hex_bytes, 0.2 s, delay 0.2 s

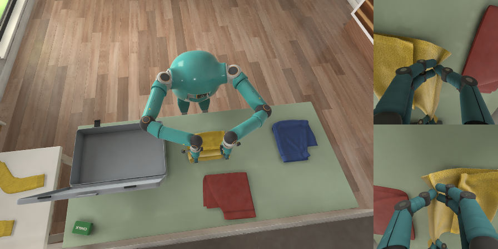R 54 1183 310, 1 99 -10, -16 10 98, 0, tips 0 -6 142, 12 7 145, -12 8 145. L 245 1184 332, 2 99 -10, 17 -11 -98, 0, tips 0 6 141, 12 -7 144, -12 -7 144. Base. Camera 1269, 0 91 42, 100 0 0

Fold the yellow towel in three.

7E28A679E87280A800FFF80080080080080080080080080080E75A78C78F7F77FFFFF800800800800800800800800800800800800
